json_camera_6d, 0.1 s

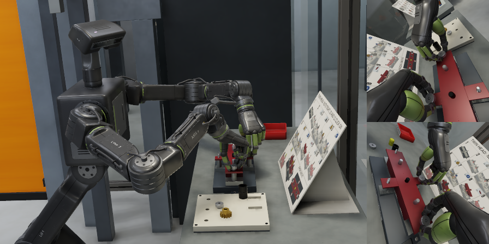R 162 140 1674, 7 96 28, 84 -21 51, 16, tips 15 31 124, 24 62 126, 6 61 124, -9 40 61, -21 39 55. L 225 102 1787, 6 95 29, -24 -27 93, 16, tips 15 -32 124, 24 -63 125, 6 -63 125, -10 -40 61, -21 -40 56. Base. Camera 703, -7 -96 -28
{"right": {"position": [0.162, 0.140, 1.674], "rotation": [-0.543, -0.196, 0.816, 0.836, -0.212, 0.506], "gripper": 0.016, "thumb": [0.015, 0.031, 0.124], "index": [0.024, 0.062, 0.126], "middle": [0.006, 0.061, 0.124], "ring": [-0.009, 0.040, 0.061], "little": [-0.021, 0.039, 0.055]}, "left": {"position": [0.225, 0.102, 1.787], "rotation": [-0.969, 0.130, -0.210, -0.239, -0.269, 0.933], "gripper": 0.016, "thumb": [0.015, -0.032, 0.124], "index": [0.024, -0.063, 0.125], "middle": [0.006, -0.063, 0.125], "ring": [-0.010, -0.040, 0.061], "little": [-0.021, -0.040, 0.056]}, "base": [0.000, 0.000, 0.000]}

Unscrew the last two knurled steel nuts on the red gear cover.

{"right": {"position": [0.163, 0.139, 1.673], "rotation": [-0.829, -0.098, 0.551, 0.555, -0.273, 0.786], "gripper": 0.001, "thumb": [0.016, 0.049, 0.118], "index": [0.022, 0.051, 0.122], "middle": [0.006, 0.055, 0.122], "ring": [-0.010, 0.041, 0.058], "little": [-0.021, 0.040, 0.053]}, "left": {"position": [0.225, 0.102, 1.787], "rotation": [-0.799, 0.226, -0.557, -0.597, -0.190, 0.780], "gripper": 0.002, "thumb": [0.017, -0.049, 0.119], "index": [0.022, -0.053, 0.122], "middle": [0.006, -0.055, 0.121], "ring": [-0.010, -0.041, 0.058], "little": [-0.021, -0.040, 0.054]}, "base": [0.000, 0.000, 0.000]}
